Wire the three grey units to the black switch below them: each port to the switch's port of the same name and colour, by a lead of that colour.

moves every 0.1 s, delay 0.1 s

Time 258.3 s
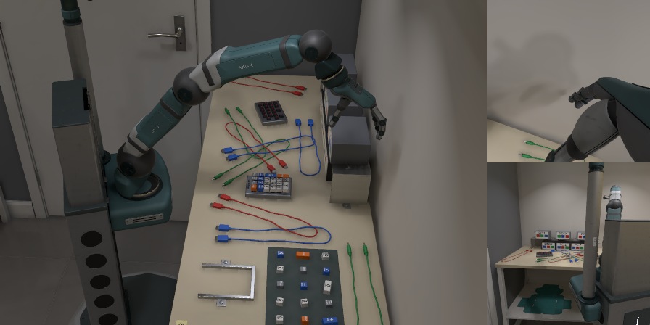C537 R571700562500600501594500465096t515488623i521606624m504606625e469689594

hold
Rm500498500
Ri498500500m500481499
Ri496500500m500456485
Ri495500500m501445462
Rm502458456
Ri498500500m502482468
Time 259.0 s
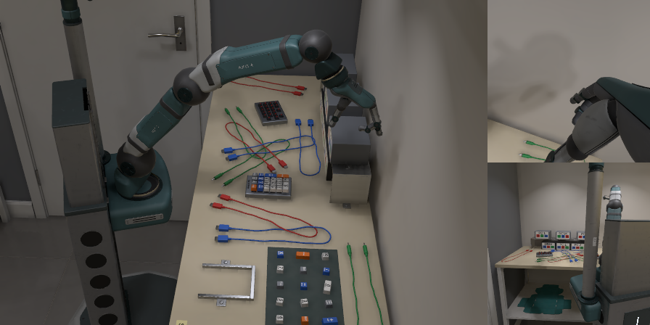C537 R571700562500600501594500465076t515488623i517605624m505553600e469689594

hold
Rm500499493
Rt500501500i499499500
R500505499t500511501i499489501m500500497
R501514496499499500500t500514501
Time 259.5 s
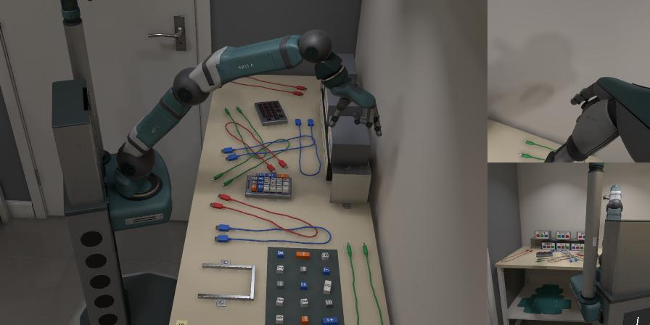C537 R571700562500600501594500465070t515489623i515604624m506543575e469689594

R501525493498498500500t500515501i500486501
R502536490497497501500t500513500i500487500
R502545488496497501500t500513500i500487500
R503553486496496501500t500513500i500488500
R503557485495496501500t500512500i500488500
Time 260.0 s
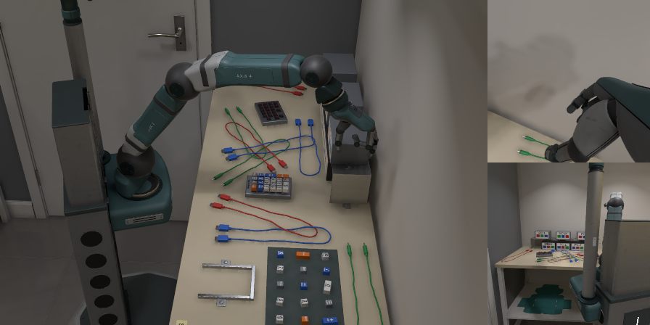C537 R572717557499600496595500469037t515511624i515582625m506544574e464686595

R503559485495496501500t500510500i500488500
R503559485495496501500t500509500i500488500
R503559484495496501500t500509500i500495500
R503560484495496501500t500503500i500495500
R503560484495495501500t500504500
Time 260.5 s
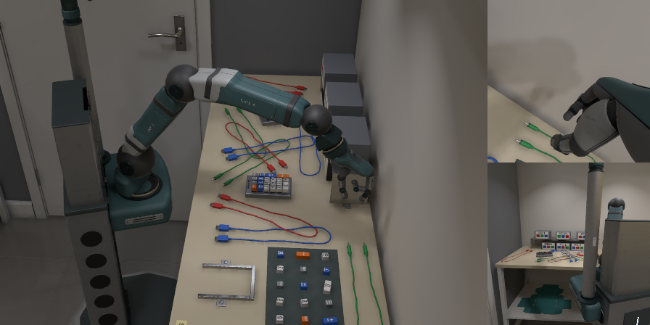C537 R574750548498599487597499478014t515526625i515567625m506544574e465688593

R502555486496496501500t500503499i501494499
R502548489496497501500t501514496i502486496m500500497
R502539493t500501500i500501500m500499500
R501530497499499500500m500500501
R500518499
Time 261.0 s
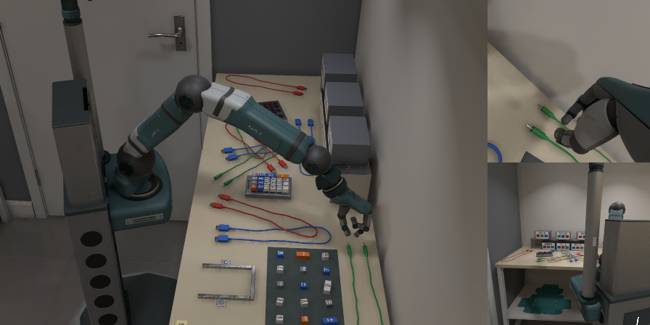C537 R575773543497598481598500482007t515531624i516562625m506543574e471693589

R499508500i499503501
hold
hold
R500501500
R500506502
R501511503500499500500
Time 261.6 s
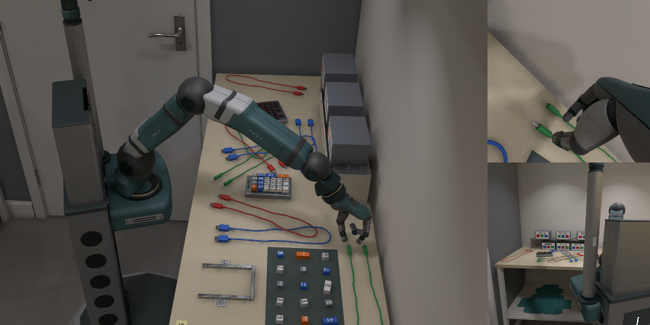C537 R575776543497598481598500482011t515529624i515565626m506544575e472693589

R501514503
R500514502
R500513501
R500511500
R500507500
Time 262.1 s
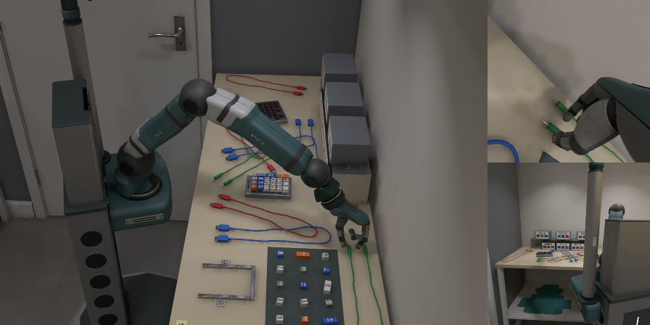C537 R575782544497598481599500483011t515529624i515565626m506544575e473694588

hold
R500500500
hold
Rt500506500i501494500
hold
Ri501493500
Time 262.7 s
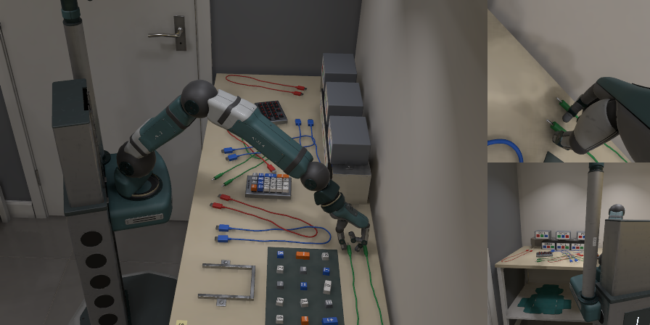C537 R575784544497598481599500483005t515532624i516561626m506544575e474695588

Rt500505500i501493500
Rt500504500i501494500
Rt500504500i501493499
R500499501500499501500t500502499i500495498
R500493504500496506500t501506498i501492497m500500498
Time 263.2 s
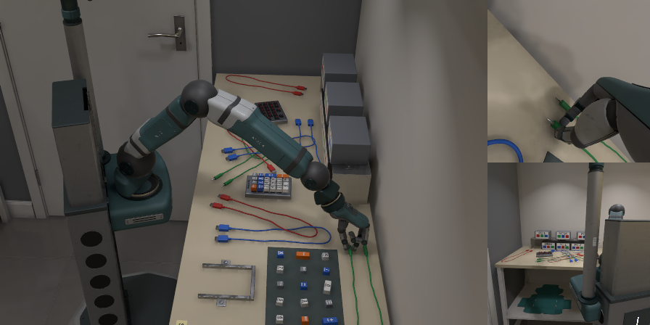C537 R575784544497598481599500483000t515536625i517555626m506544575e474695588

R500487510500494509500i501494498m500500497
R500485523500493506500t500506498i501495498m500500497
R499487536500494501500t500506498i501494498m500500497
R499490545500495495500t500502501i500500501m500500502
R499494547500497492500t500502501
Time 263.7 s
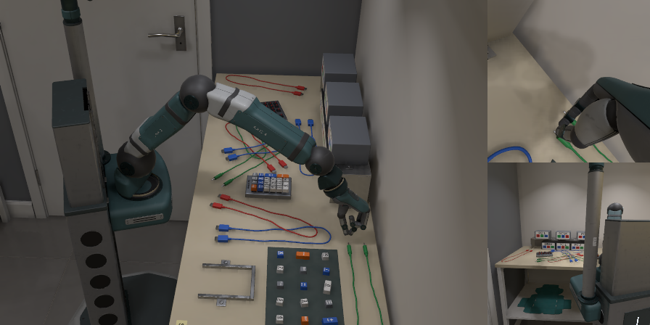C537 R575777557494598480600505494000t515539624i517551625m506544571e471691593

R498496548501497490500t500503500
R494496547501497491500t500504499i500495499m500500501
R481496537500495499500t501510496i502489496m500500498
R467497525499493507500t500505498i500495498m500500497
R458498515498492513500m500500497
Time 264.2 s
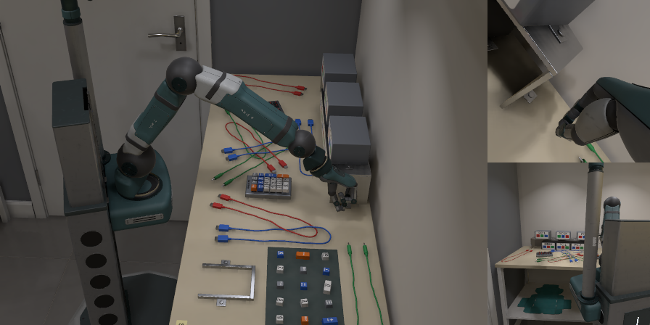C537 R568776577502598480600499502000t515540624i517550625m506544572e461684601

R456498512498492515500i500496499m500500497
R458498514498492513500t501504499i501496499m500500497
R462498520499492510500
R474499532500494502500
R488499542501495494500
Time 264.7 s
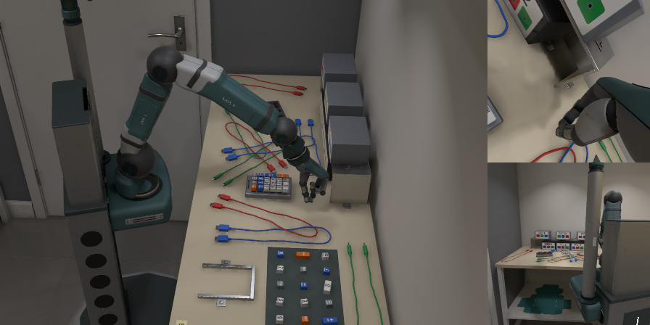C537 R548775585488596476598516514000t515539624i517551625m506544569e451679605

R496500547503496489500
R498500549504497488500i500497499
R498500549505497488500
R498500549505496488500t500504498
R497500549506495488500i501497499
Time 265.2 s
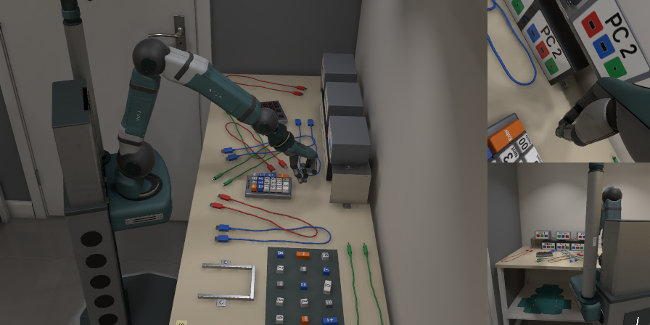C537 R547775611511598482597493522000t515539624i517551625m506544568e440676610

R496500549506495489500
R492501549505493492500i501498499
R487502548504492496500t500504499
R484502548503491498500
R483502548502490499500i500501500
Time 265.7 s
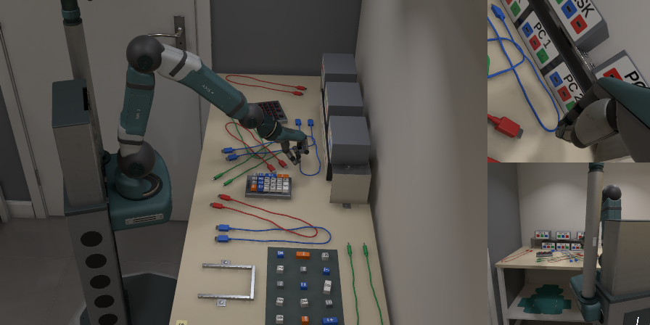C537 R543775634524597492592480533000t515538624i518548625m506544568e436675613

R483502547502490499500i500501500m500500501
R482503547502490500500t501504498
R482502547502490500500
R482502547502490499500
R482502547503490499500t500505499
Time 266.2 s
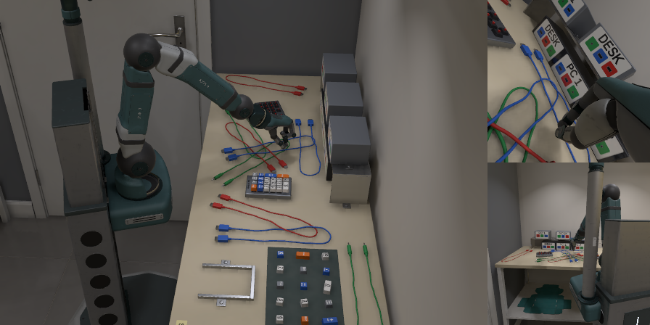C537 R536776655526597499586478547000t515537624i518548625m506544569e435675615

R483502547503490500500m500500499
R484503544502491500500
R485503539502492500500t500504498
R488504530502494500500
R491506522501496501500
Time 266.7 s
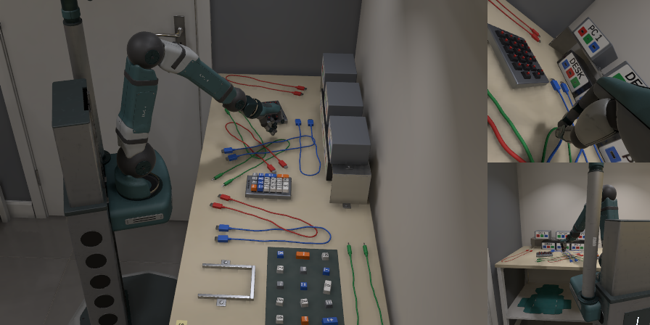C537 R528777676526596506577475559000t515537624i518548625m506544568e437676618

R493509516500497501500
R494509513500497501500t500504499i500502500
R495510511500498501500i500502500
R496510509500498502500i500502500
R498506506i500502500
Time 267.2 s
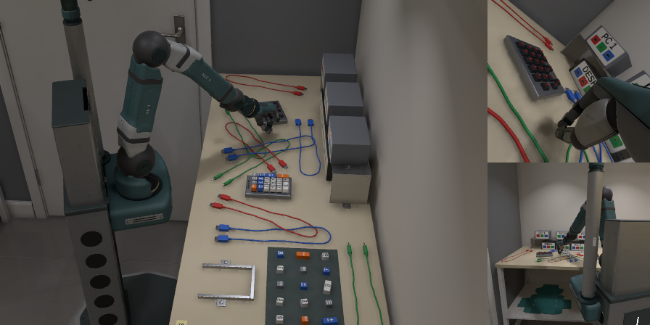C537 R525782684524597508574476563000t515537624i518548625m506544568e440677622

R499502502i500502500
Ri500502500
Ri500502500
hold
R500500500t500500499i500507501m500500501
Rt500492500i499515502m500500504
Rt500488500i498521502m500500505
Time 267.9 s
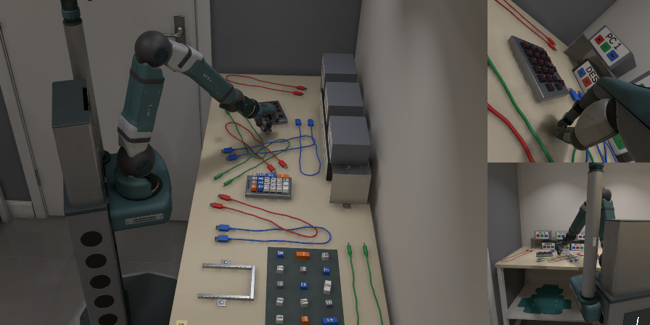C537 R525783685523597508574477563000t515536623i518553626m506544570e441677623

Ri498516500m500500505
Ri498508499
Rt500499500i499501499
hold
R500499500i499500500
R500493500t500501501
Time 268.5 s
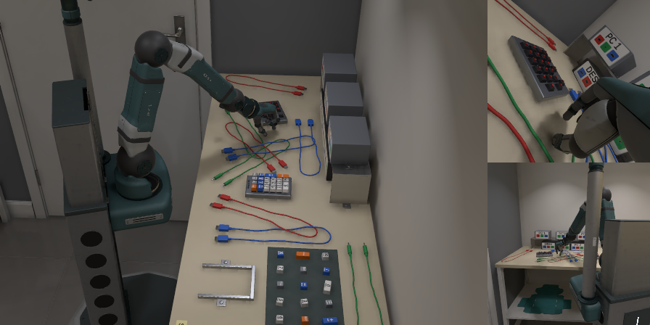C537 R525783685523597508574477563015t515526624i516567626m506544575e441677623

R500486500
R500479500
R500476500t500501500
R500477500
R500482499
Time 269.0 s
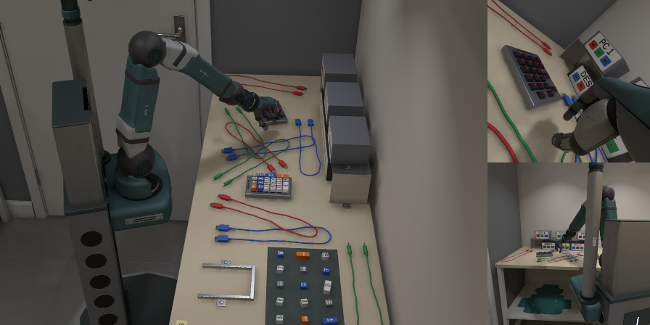C537 R525776685523597508574477563014t515527625i515568626m506544575e437676620

R500490500
R500496500
hold
Rt500501500
R501500498500500500500i500499500
R504500491499502500500
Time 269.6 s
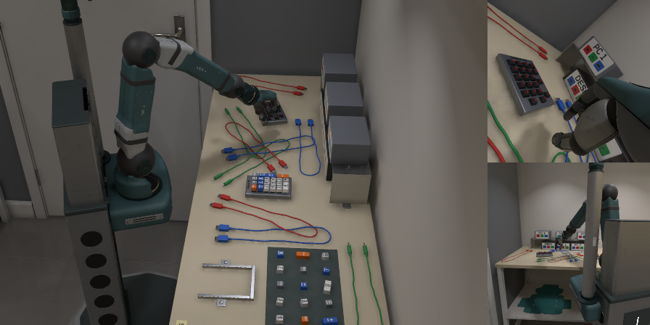C537 R524770685523597508574477563013t515527624i515568626m506544575e434675618

R507500482499504500500
R511499469499507501500
R514499459498509501500
R515499448497511501500
R513499441497512501500
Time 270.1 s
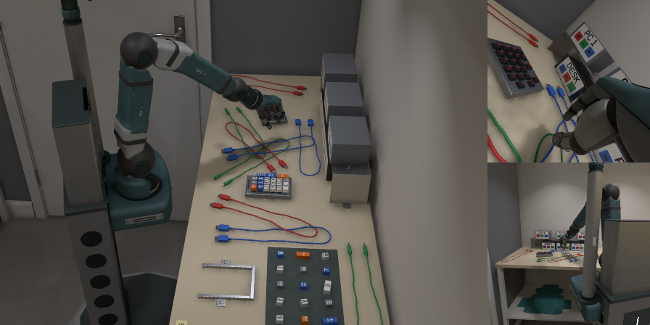C537 R528770673523597504580479557012t515528624i515567626m506544575e432675616

R508499436497513501500
R503499434497513502500
R501499433496513502500
R500499433496514503500
R500499433497515503500
